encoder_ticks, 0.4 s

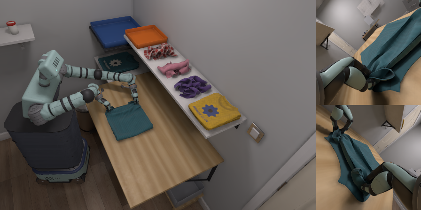R joints 126 12 -106 96 -145 121 -72, 491 31 32, 19 -16 -97, 74 -63 25, 0, tips 13 30 104, 17 43 106, 4 41 105. L joints 73 36 -29 60 110 -76 -27, 697 116 32, 10 -23 -97, -39 89 -25, 0, tips 12 -29 104, 18 -41 105, 3 -43 106. Torso joints 129. Base. Camera 716 -1157 1330, 9 69 -72, 100 -6 7
3481,2185,838,3142,398,3425,1229,0,13,30,104,17,43,106,4,41,105,2877,2460,1715,2726,3297,1187,1739,0,12,-29,104,18,-41,105,3,-43,106,129,0,0,2048

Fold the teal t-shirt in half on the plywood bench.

3438,2228,903,3118,449,3406,1229,41,13,13,104,17,66,105,3,66,105,2933,2461,1655,2703,3276,1114,1817,41,13,-12,104,18,-67,106,4,-66,105,129,0,0,2048
